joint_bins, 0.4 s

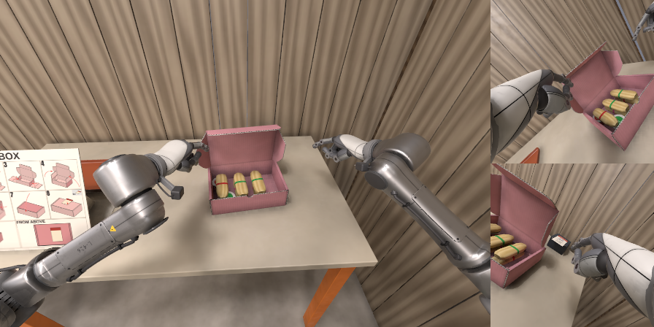R joints 23 48 -16 118 41 -61 28, 676 -290 955, 31 21 -93, 90 26 36, 0, tips 27 85 102, 31 119 131, 5 43 70, -11 40 64. L joints 31 40 -37 136 11 -76 49, 604 126 1000, 44 -16 -88, -84 29 -47, 0, tips 27 -86 102, 31 -117 132, 5 -44 70, -11 -41 63. Torso joints 691. Base. Head -2 39. Camera 140 -4 1400, 77 -2 -64, -3 -100 0

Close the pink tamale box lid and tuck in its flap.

140 117 132 107 148 127 141 0 128 128 128 128 128 128 128 128 128 128 128 128 115 143 157 129 153 114 146 0 128 128 128 128 128 128 128 128 128 128 128 128 129 128 128 128 128 128
